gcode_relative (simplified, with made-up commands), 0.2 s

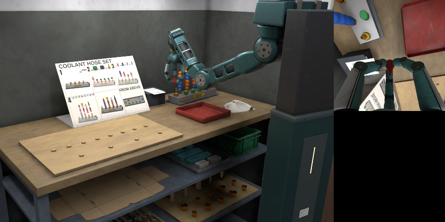R 618 116 152, 0 0 -100, -87 49 0, 18, tips 0 -16 151, 16 9 151, -15 9 152. Base. Camera -905 965 548, 84 -45 -31, -46 -89 2

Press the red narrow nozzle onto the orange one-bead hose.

G91 G1 X0.0 Y1.1 Z0.0 A0.0 B0.0 C0.0 S3.6
M100 (index) -0.3 1.3 0.8
M100 (middle) 1.1 0.0 -0.1
M100 (base) 0.0 0.0 -2.1
